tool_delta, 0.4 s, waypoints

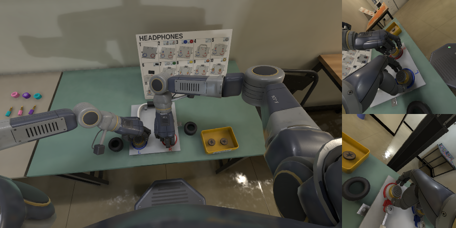R -7 608 242, 0 100 0, 9 0 -100, 46, tips 15 16 124, 23 78 126, 6 78 126, -10 40 66, -21 39 60. L -140 608 231, -1 100 0, -99 -1 -15, 45, tips 15 -17 124, 24 -77 125, 6 -77 125, -10 -40 66, -21 -39 60. Base. Head -5 60. Camera 1456, 0 87 50, 100 0 0

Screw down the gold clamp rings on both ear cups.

R500499502500500438499t500500500i500500500m500500500l500500500 L502499502500501439499t500500500i500501500m500500500r500500500l500500500 B500500500 E500499
